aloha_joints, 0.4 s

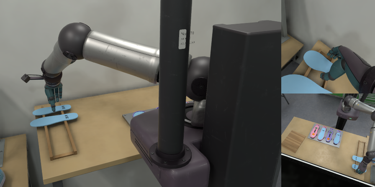R joints -53 76 -45 57 37 28 20, 688 351 42, 0 0 -100, 100 2 0, 71, tips 15 4 124, 21 90 125, 4 90 126, -12 90 121, -28 92 108. Torso joints 750. Base. Camera -456 381 555, 85 -34 -40, -38 -93 -1
[-0.921, 1.335, -0.790, 0.990, 0.647, 0.485, 0.349, 0.74, 0.015, 0.004, 0.124, 0.021, 0.090, 0.125, 0.004, 0.090, 0.126, -0.012, 0.090, 0.121, -0.028, 0.092, 0.108, 0.750, 0.000, 0.000, 0.000]

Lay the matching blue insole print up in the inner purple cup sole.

[-0.919, 1.348, -0.784, 0.992, 0.650, 0.470, 0.350, 0.74, 0.015, 0.003, 0.124, 0.021, 0.090, 0.125, 0.004, 0.090, 0.126, -0.012, 0.090, 0.121, -0.028, 0.092, 0.108, 0.750, 0.000, 0.000, 0.000]
